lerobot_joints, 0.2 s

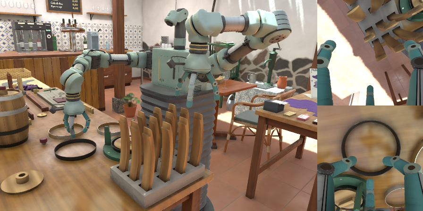R joints 94 13 -106 69 -108 92 -26, 592 -70 100, 0 0 -100, -61 -80 0, 61, tips 0 -40 147, 33 19 147, -33 19 147. L joints -7 122 19 114 -90 104 -93, 351 407 332, 0 0 -100, 0 -100 0, 142, tips 0 82 147, 71 -41 147, -71 -41 147. Torso joints 372. Base. Camera 966 925 545, -63 -72 -30, -76 65 3
{"right_j1.pos": 94.3, "right_j2.pos": 13.4, "right_j3.pos": -106.3, "right_j4.pos": 68.7, "right_j5.pos": -107.9, "right_j6.pos": 92.0, "right_j7.pos": -26.5, "right_grip.pos": 43, "right_thumb_x.pos": 0.0, "right_thumb_y.pos": -39.6, "right_thumb_z.pos": 147.1, "right_index_x.pos": 32.6, "right_index_y.pos": 18.9, "right_index_z.pos": 146.9, "right_middle_x.pos": -32.7, "right_middle_y.pos": 19.2, "right_middle_z.pos": 147.0, "left_j1.pos": -6.5, "left_j2.pos": 121.9, "left_j3.pos": 18.5, "left_j4.pos": 113.9, "left_j5.pos": -89.5, "left_j6.pos": 103.9, "left_j7.pos": -92.6, "left_grip.pos": 100, "left_thumb_x.pos": 0.0, "left_thumb_y.pos": 82.0, "left_thumb_z.pos": 146.6, "left_index_x.pos": 71.1, "left_index_y.pos": -41.0, "left_index_z.pos": 146.5, "left_middle_x.pos": -71.1, "left_middle_y.pos": -41.1, "left_middle_z.pos": 146.5, "t1.pos": 372.0, "forward.pos": 0.0, "left.pos": 0.0, "turn_left.pos": 0.0}

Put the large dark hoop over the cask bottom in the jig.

{"right_j1.pos": 92.7, "right_j2.pos": 13.2, "right_j3.pos": -106.5, "right_j4.pos": 67.9, "right_j5.pos": -108.4, "right_j6.pos": 90.6, "right_j7.pos": -26.2, "right_grip.pos": 77, "right_thumb_x.pos": 0.0, "right_thumb_y.pos": -65.6, "right_thumb_z.pos": 147.1, "right_index_x.pos": 56.6, "right_index_y.pos": 32.9, "right_index_z.pos": 146.9, "right_middle_x.pos": -56.7, "right_middle_y.pos": 33.2, "right_middle_z.pos": 147.0, "left_j1.pos": -6.5, "left_j2.pos": 121.9, "left_j3.pos": 18.5, "left_j4.pos": 113.9, "left_j5.pos": -89.5, "left_j6.pos": 103.9, "left_j7.pos": -92.6, "left_grip.pos": 100, "left_thumb_x.pos": 0.0, "left_thumb_y.pos": 82.0, "left_thumb_z.pos": 146.6, "left_index_x.pos": 71.1, "left_index_y.pos": -41.0, "left_index_z.pos": 146.5, "left_middle_x.pos": -71.1, "left_middle_y.pos": -41.1, "left_middle_z.pos": 146.5, "t1.pos": 372.0, "forward.pos": 0.0, "left.pos": 0.0, "turn_left.pos": 0.0}
